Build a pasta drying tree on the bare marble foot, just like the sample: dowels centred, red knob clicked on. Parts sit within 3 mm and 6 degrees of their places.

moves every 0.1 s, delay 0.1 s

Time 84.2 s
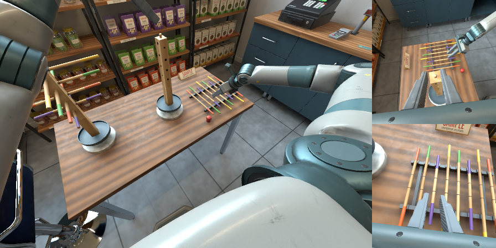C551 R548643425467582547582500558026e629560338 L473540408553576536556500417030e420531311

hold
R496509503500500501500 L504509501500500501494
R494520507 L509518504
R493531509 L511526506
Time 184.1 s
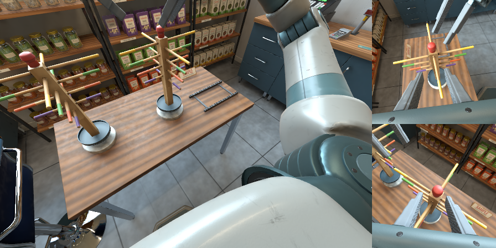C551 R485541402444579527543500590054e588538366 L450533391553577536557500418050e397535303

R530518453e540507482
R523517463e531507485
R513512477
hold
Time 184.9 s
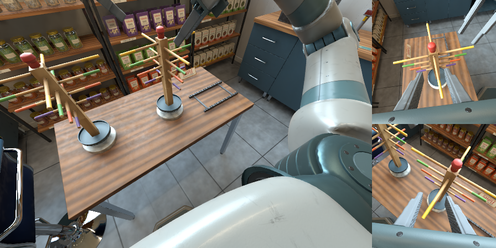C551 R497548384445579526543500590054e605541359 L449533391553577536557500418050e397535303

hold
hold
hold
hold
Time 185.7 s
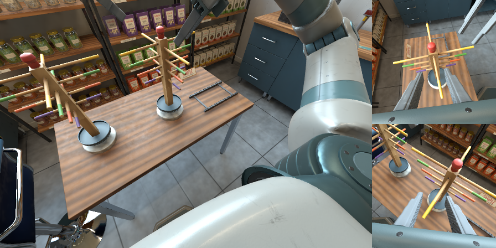C551 R497548384445579526543500590054e605541359 L449533391553577536557500418050e397535303

hold
hold
hold
hold
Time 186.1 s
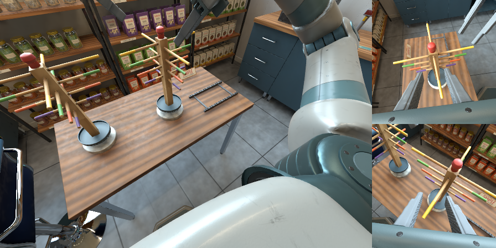C551 R497548384445579526543500590054e605541359 L449533391553577536557500418050e397535303

done
